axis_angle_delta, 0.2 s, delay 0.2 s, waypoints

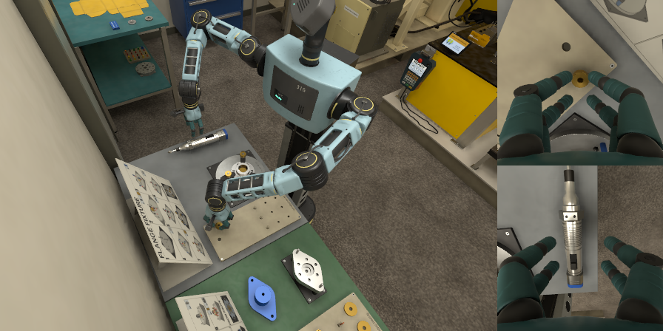R 317 -350 101, 0 0 -100, -36 -93 0, 59, tips 19 -38 131, 19 38 131, -19 37 131, -19 -38 131. L 541 50 47, 0 0 -100, 42 -91 0, 19, tips 18 17 131, 19 -17 131, -19 -18 131, -19 17 131. Base. Camera 845 428 1079, -45 -38 -81, -69 72 5

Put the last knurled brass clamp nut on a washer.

right position: 0.0 0.0 0.0; rotation: -0.05 0.02 -1.00 0.1; gripper: 6.0; thumb: 0.0 0.0 -0.1; index: 0.0 0.1 0.0; middle: 0.0 0.1 0.0; ring: 0.0 -0.1 0.0
left position: 0.0 0.1 -0.4; rotation: 0.00 -0.13 0.99 2.9; thumb: 0.0 0.0 0.0; index: 0.0 -0.1 0.0; middle: 0.0 0.0 0.0; ring: 0.0 0.0 0.0
base: 0.0 0.0 0.1
